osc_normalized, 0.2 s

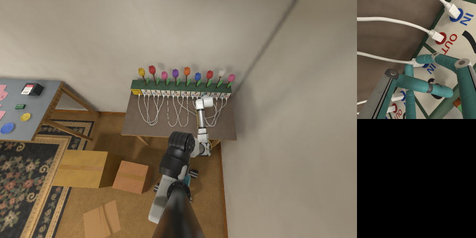R -25 -815 896, 15 -61 -77, 19 -75 63, 38, tips 0 54 154, 9 0 198, -10 -9 194. Base. Head -72 66. Camera -12 -61 1992, 13 -39 -91, -95 -31 0

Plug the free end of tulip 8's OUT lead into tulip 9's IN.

[-0.007, 0.005, -0.002, 0.000, 0.000, 0.000, 0.72, 0.000, 0.000, 0.000, 0.011, -0.011, -0.001, -0.021, 0.030, 0.012, 0.000, 0.000, 0.000, 0.000, 0.000]
